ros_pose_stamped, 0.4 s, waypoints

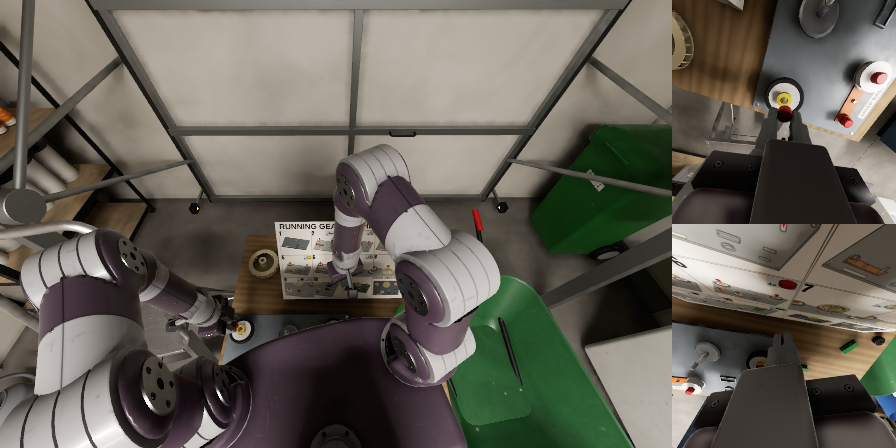R 312 -122 135, 0 0 -100, 13 -99 0, 2. L 270 231 124, -1 -10 -100, -99 10 0, 20. Base. Camera 12 -17 895, 56 -15 -82, -25 -97 0
right_pose: {position: {x: 0.3124, y: -0.1217, z: 0.1353}, orientation: {x: -0.998, y: -0.064, z: -0.002, w: 0.000}}
right_gripper: {position: 0.0019}
left_pose: {position: {x: 0.2704, y: 0.2315, z: 0.1238}, orientation: {x: 0.670, y: -0.741, z: 0.034, w: 0.035}}
left_gripper: {position: 0.0200}
base: {forward: 0.0000, left: 0.0000, turn_left: 0.000}

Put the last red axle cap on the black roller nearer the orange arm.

right_pose: {position: {x: 0.3125, y: -0.1218, z: 0.1353}, orientation: {x: -0.998, y: -0.064, z: -0.001, w: 0.000}}
right_gripper: {position: 0.0059}
left_pose: {position: {x: 0.2692, y: 0.2326, z: 0.1000}, orientation: {x: 0.669, y: -0.741, z: 0.035, w: 0.033}}
left_gripper: {position: 0.0000}
